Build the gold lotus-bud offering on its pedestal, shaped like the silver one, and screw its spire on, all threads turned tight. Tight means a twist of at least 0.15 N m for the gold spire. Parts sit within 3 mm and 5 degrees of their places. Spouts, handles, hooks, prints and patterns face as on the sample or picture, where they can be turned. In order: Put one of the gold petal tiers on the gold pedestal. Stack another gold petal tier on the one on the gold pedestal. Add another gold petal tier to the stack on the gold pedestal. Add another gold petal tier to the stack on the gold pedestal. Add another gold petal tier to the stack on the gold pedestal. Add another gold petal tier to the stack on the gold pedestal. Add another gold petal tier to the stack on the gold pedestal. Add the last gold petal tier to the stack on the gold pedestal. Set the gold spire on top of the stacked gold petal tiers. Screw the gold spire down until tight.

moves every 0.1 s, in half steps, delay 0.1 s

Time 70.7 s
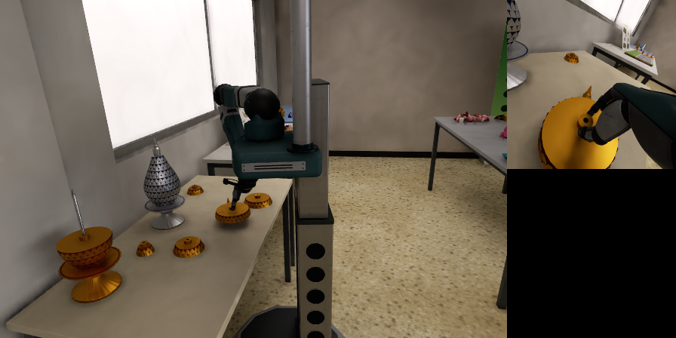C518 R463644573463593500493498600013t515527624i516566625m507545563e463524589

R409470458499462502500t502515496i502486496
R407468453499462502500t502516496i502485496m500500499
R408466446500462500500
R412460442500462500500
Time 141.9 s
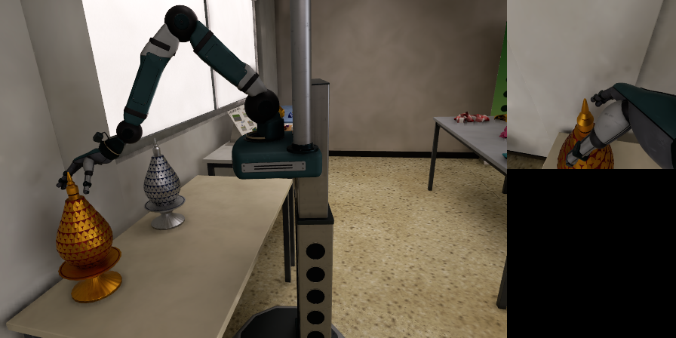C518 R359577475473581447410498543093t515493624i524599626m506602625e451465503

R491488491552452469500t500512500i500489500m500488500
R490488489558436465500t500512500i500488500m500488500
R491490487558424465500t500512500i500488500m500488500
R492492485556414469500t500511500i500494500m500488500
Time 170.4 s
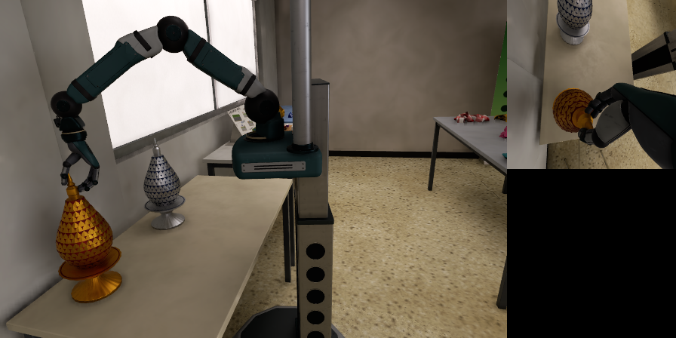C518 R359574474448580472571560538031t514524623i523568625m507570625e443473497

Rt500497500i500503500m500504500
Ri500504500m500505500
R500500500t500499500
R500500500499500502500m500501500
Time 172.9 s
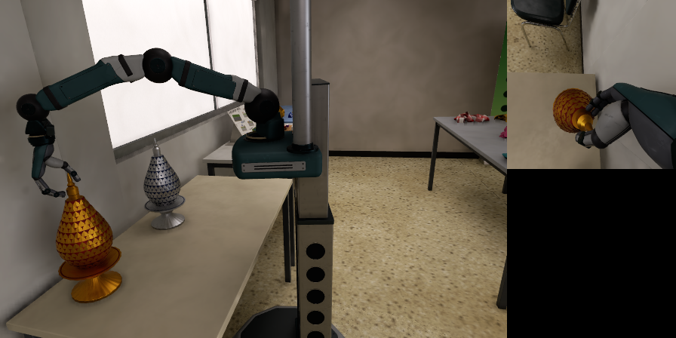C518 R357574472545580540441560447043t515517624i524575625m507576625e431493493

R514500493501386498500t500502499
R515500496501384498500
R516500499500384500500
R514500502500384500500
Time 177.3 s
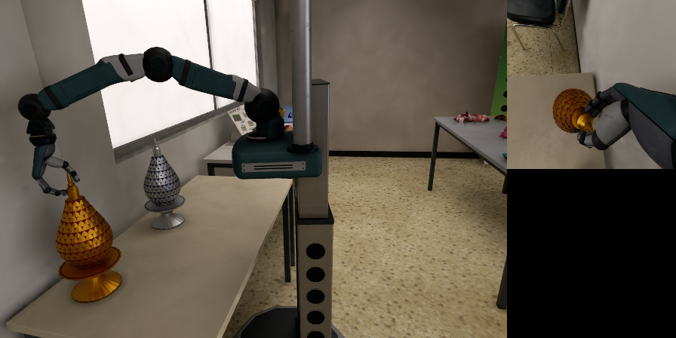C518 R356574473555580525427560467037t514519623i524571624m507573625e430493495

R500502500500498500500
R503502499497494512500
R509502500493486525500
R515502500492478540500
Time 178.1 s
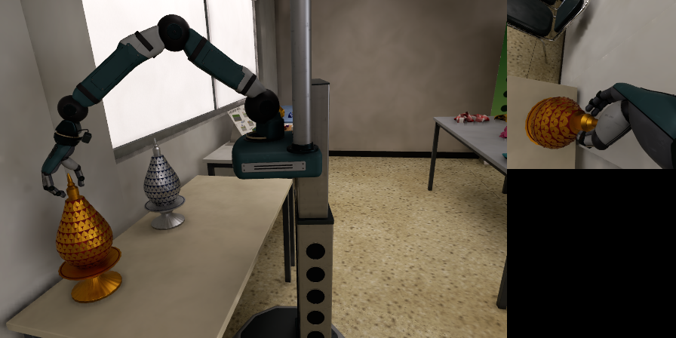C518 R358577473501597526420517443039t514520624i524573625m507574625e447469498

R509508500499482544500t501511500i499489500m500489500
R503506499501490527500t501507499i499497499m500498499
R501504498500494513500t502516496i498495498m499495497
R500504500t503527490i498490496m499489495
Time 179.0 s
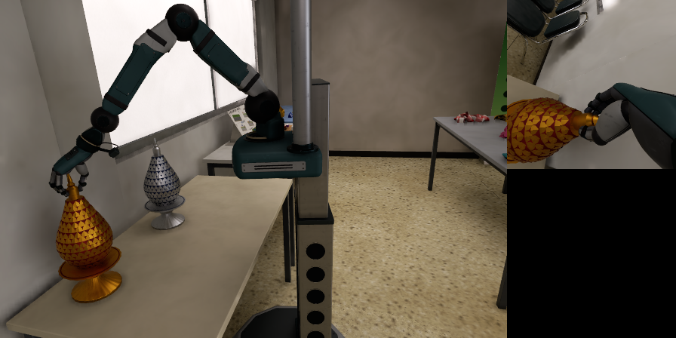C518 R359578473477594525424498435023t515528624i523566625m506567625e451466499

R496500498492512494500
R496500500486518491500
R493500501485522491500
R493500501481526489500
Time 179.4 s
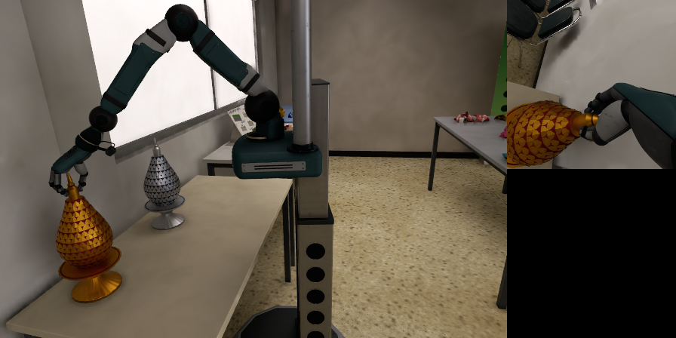C518 R358578473484597520417498445023t514528624i523565625m506567624e450466499

R493500501481528489500
R495500502481530489500
R495500502480530491500i499487496m499486495
R495500502479530493500
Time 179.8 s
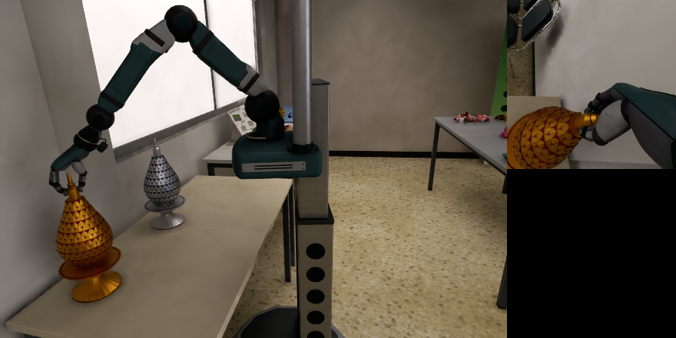C518 R358578473495600508407498463023t514528624i524565625m506566624e450466500

R497502503478530494500
R497502503478530494500
R497502503478530494500
R497502503478530496500t503527490i497488496m500487496
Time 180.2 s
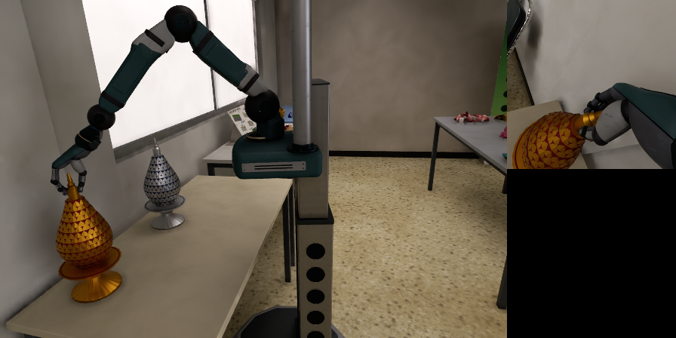C518 R358578473499600493401498484022t514528624i525565625m506566624e449466501

R497502503477530498500
R498502504476528500500
R498502504478528501500m500488496
R498502504478526501500
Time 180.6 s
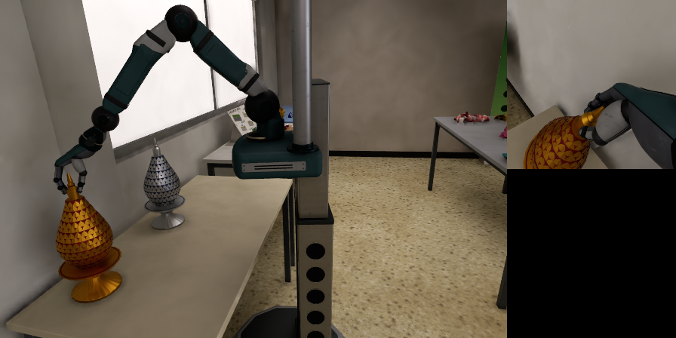C518 R358578474496598478400497504023t514528624i524565625m506566624e450466502

R499502502477526502500t503526490
R499504502477526502500m500489496
R499504502479522503500
R501504503483518503500
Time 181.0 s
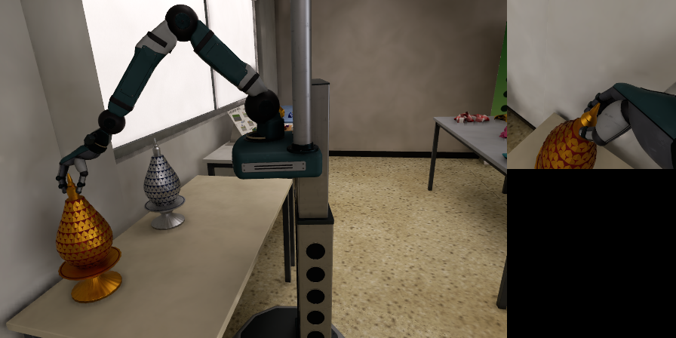C518 R358578474489593464402497522023t514527624i524565625m506566624e450466503

R500502500486514502500t502522493i499491497m500492497
R500502500490508502500t501507498i500497499m500497499
Rt500499500i500501500m500501500
Rt500497500i499503500m500503501
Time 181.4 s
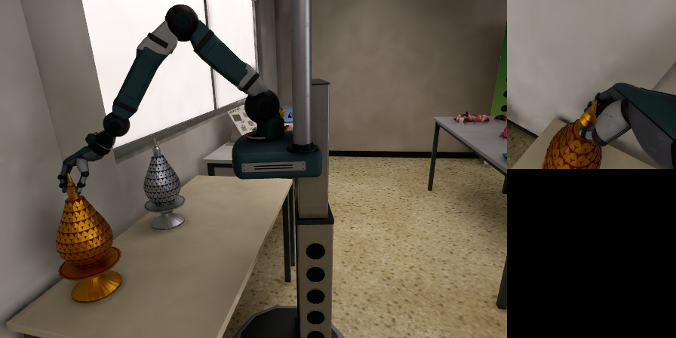C518 R358578474485590459404497528025t514526624i524566625m506566623e450465503

Rt500496500i499505500m500505501
Rt500490500i500510500m500511501
Rt501492500i500508500m500508501
Rt501495500m501504500
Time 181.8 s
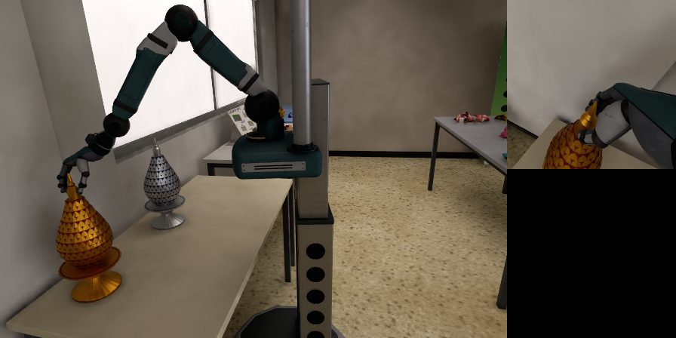C518 R358578474485590459404497529043t514518624i524575625m506576625e450466503

Rt501499500i500501500m501500500
R498500499510490498500
R497498497522478499500
R498498495536462499500
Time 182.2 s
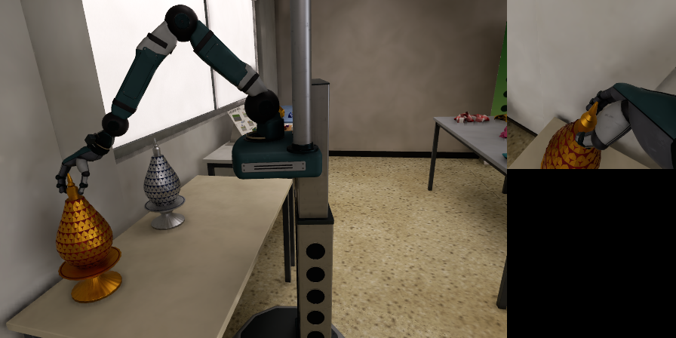C518 R358578474489593465402496521044t515517624i524576625m507576625e450466502

R499498493544450501500
R500498491551440504500
R500498491554432507500
R502500492554432512500
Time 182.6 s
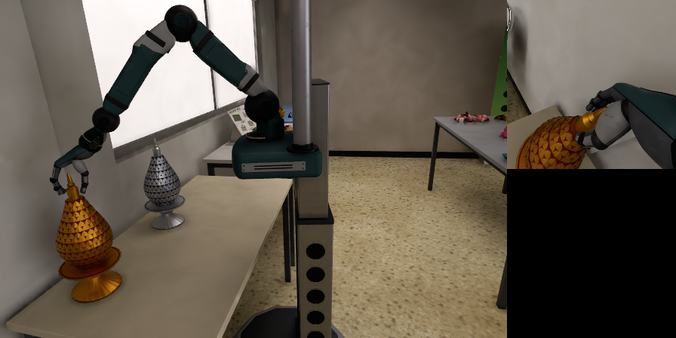C518 R358578473494600497403494477044t515517624i524576625m507576625e450466501

R504500491551436515500t500506500i500495500m500495500
R505500494542446515500t500512500i500489500m500489500
R504500495529460513500t500512500i500489500m500489500
R503502497517476510500t500503500i500497500m500500501
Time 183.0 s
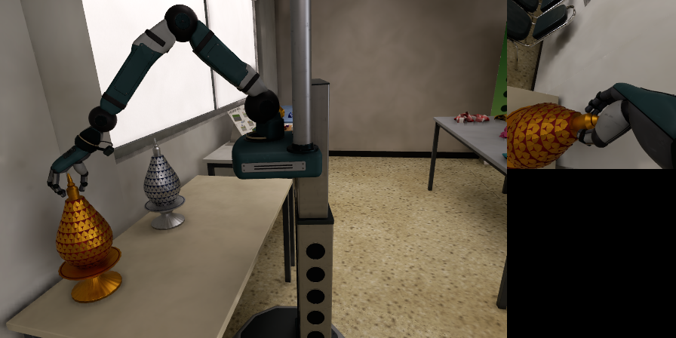C518 R358578473480595522420497440027t515524624i524567625m507567625e450466499

R501502498509488504500t500505498i500500499m500501499
Rt501516495i499495498m499495497
Rt502527491i498488497m499488495
Rt503527491i498488497m499489496
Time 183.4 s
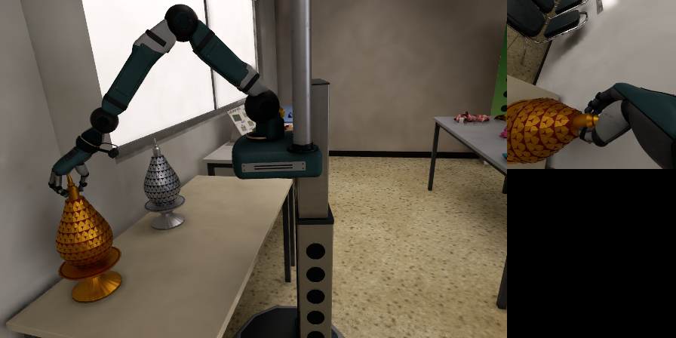C518 R358578473477594525424498436024t515527623i523566625m506567624e450466499

Rt503529490i498486496m500487496
hold
R498498499496504498500t503529489
R497498501492510494500t503530489
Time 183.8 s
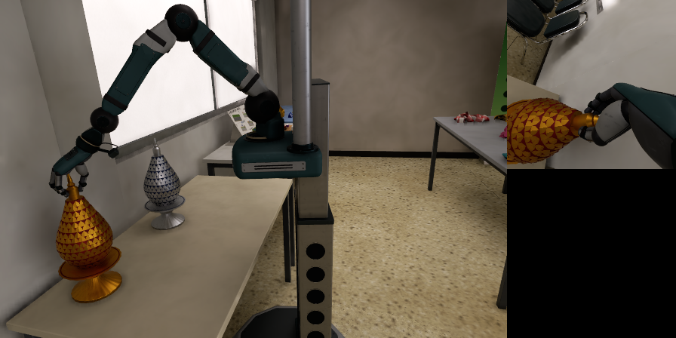C518 R358578473478594525423498436023t515527624i523565625m506566625e450466499

R496498500486518491500m499487495
R495498502483524490500
R495498502481528489500
R495498502479530488500
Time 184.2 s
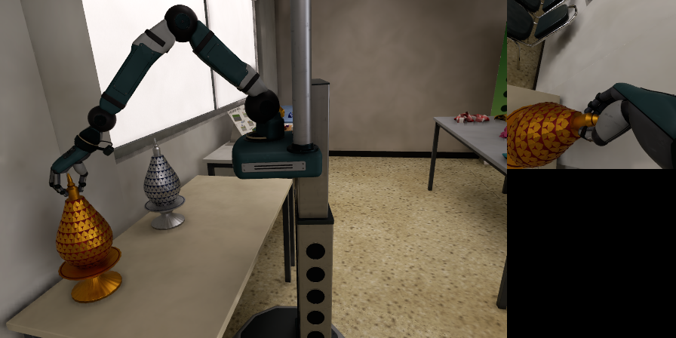C518 R358578473488598517414498449023t515527624i523565625m505566624e450466500

R495498502478530490500
R494498504479530493500t503529489m500488495
R496498505479532493500
R497498503477532494500
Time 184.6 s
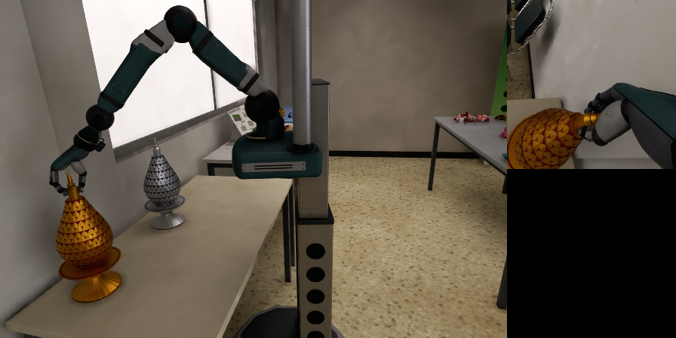C518 R358578473496600504405498469023t515527624i523565625m505565624e449467500

R497500503476532495500
R498500504478532496500
R498500504478530496500
R498500504477530498500
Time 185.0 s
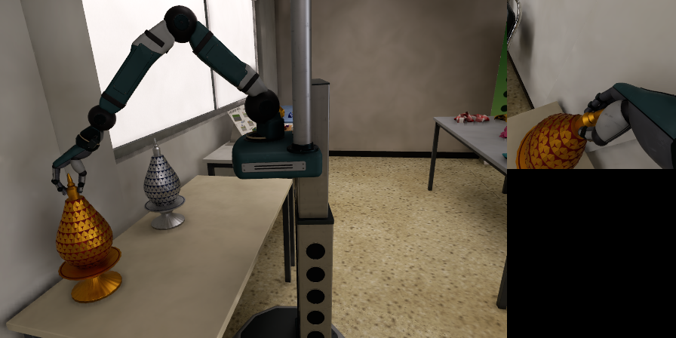C518 R358578473499599488400498491023t515527624i523565625m505565624e449466501

R498500504476530500500
R499500502478528501500
R499500502482522501500t502529489i499488496m501490496
R500500500486516502500
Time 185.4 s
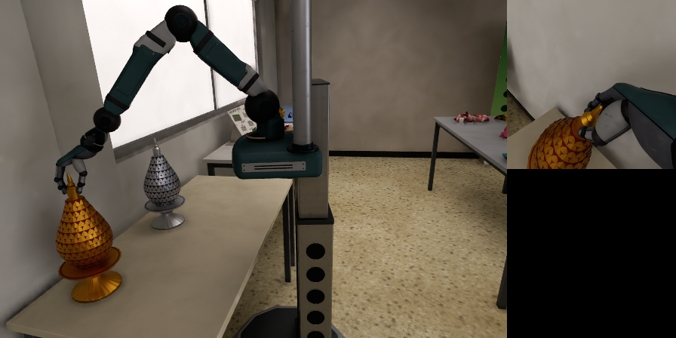C518 R358578474495596474401498510023t515527624i524565625m505565624e450466502

R500500500490510502500
Rt502528490m500489497
hold
hold
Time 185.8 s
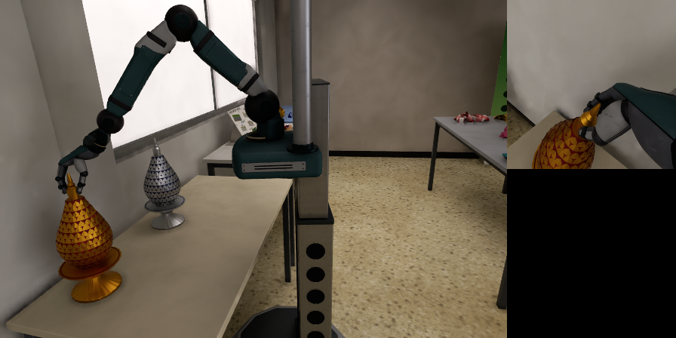C518 R358578474493595470401497515023t514527624i525565625m506566624e450466502

R498500499493506501500t503527490
R500500500488514503500t503526491
R500500500483516503500m500490497
R500500500483516503500t502520494i498492498m500492498
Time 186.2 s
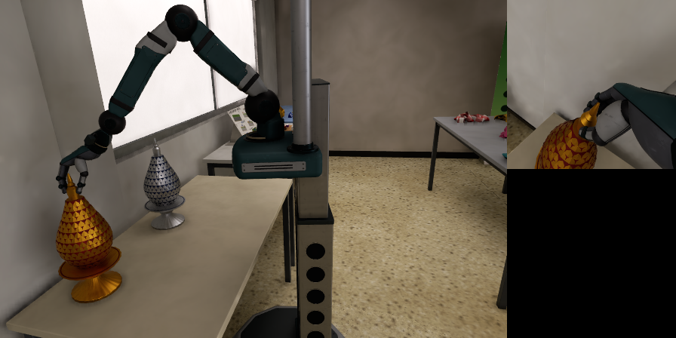C518 R358578474489593464403497522023t514527624i525565625m506566624e450466503

R500500500488512503500t501507498i499497499m500497499
R500500500490508502500t500499500i500501500m500501500
Rt500497500i500503500m500503500
R500500500497502501500t500496500i500505500m500505500
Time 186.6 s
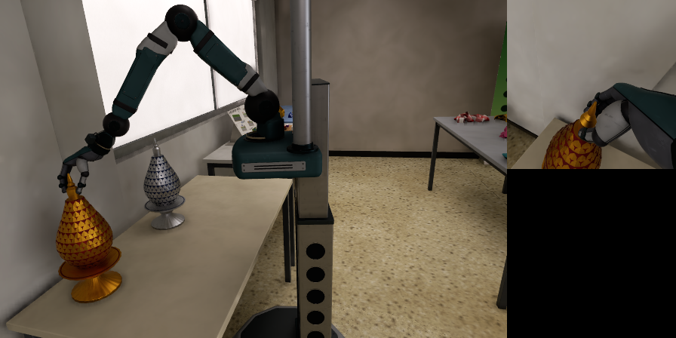C518 R358578474485590459404497529028t514524624i525567625m506567624e450466503

Rt501491500i500510500m500511501
Ri499508500m500507501
Rt501496500
R500500500503498499500
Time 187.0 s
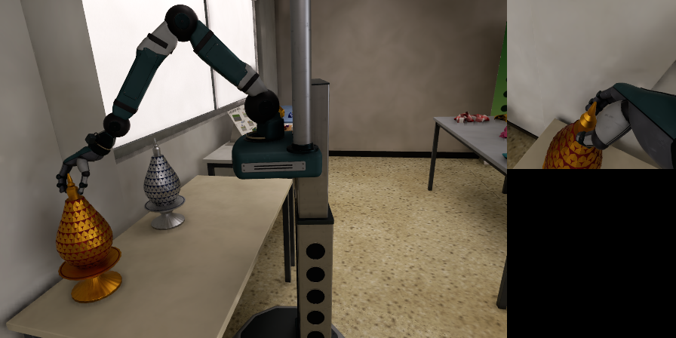C518 R358578474485590459404497529044t515516624i524576625m506576625e450466503

R499500497512490499500
R497500497521478499500
R498498495534464498500
R499498493544450501500
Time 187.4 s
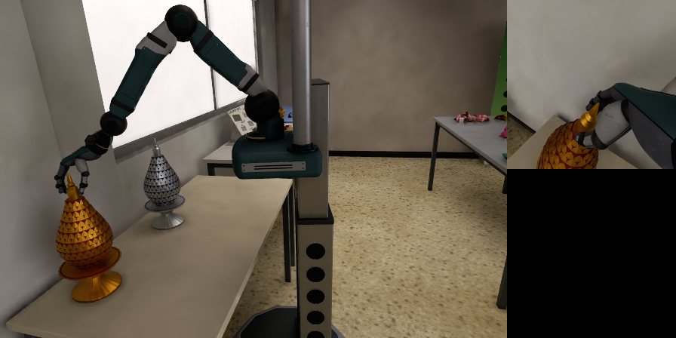C518 R358578474491595471401495514044t515517624i524576625m506576625e450466502

R500498491553438505500
R501498489556432508500
R502500490554432512500
R504500491551436515500t500506500i500495500m500494500
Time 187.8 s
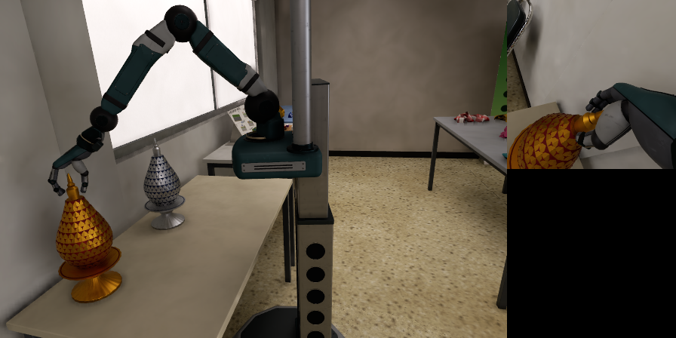C518 R358578473491599506407494465044t515517624i524576625m506576625e450466500

R505500494540446514500t500512500i500488500m500488500
R504500495531460514500m500488500
R503502499517476510500t500510500m500495500
R501502498509488504500t500497500i500498500m500501500
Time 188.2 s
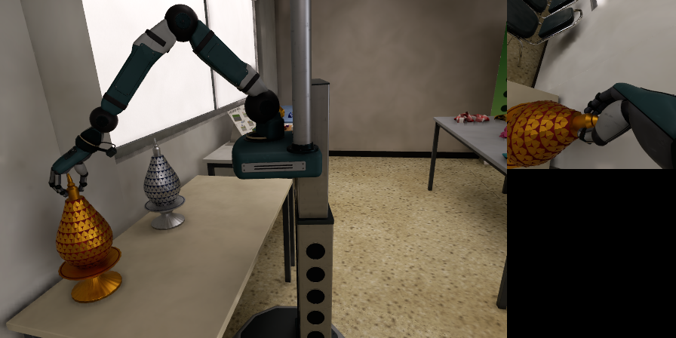C518 R358578473477594524422497437026t515525625i524566625m506566626e451466499

Rt501510497i499495498m500494497
Rt502523493i498489497m499487495
R500500500t502529490i498487496m499486494
Rt501523493i499490497m499489496
hold
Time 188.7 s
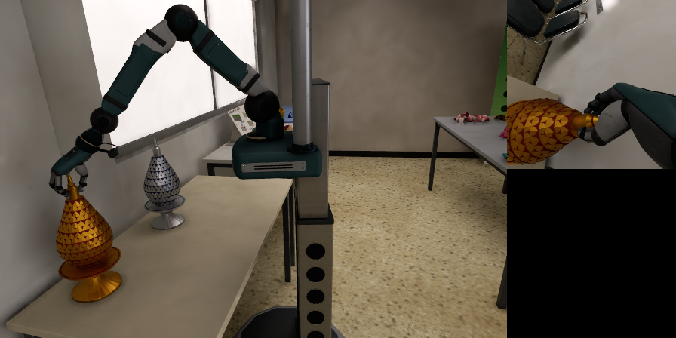C518 R358578473477594525423498436024t516526624i524565625m506565625e450466499

R500498500496504498500
R497498501494510495500i498490497m500488496
R497498503488516492500
R497498503486520491500t501524492i498489497m500488495
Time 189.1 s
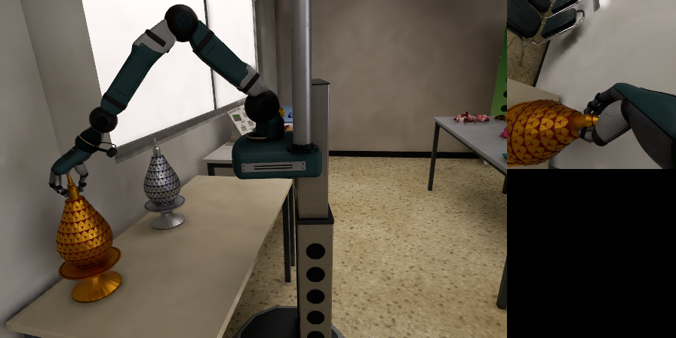C518 R358578473481596522419498441024t515526624i524564625m506565625e450466499

R497498503483524490500t501523493i499490497m500488495
R497498503483524490500
R497498503483526490500
R498500504482526492500
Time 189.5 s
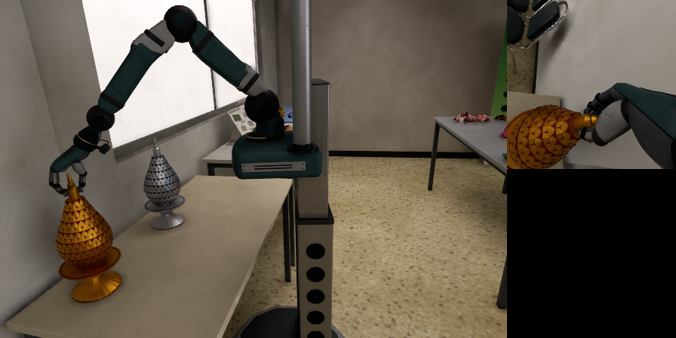C518 R358578473492599512410498456024t515526624i524564625m507565625e450466500

R498500504481526493500
R498500504481526493500
R498500504481526493500
R498500504480526495500
